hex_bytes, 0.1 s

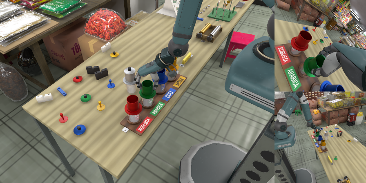R 13 651 670, -2 100 0, -98 -2 18, 43, tips 16 15 124, 24 73 125, 6 73 126. Base. Camera 775, -3 71 70, 100 5 0

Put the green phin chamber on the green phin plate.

7FC7FD7FF8097F77F28228057DF8017FE822801800827800800800800
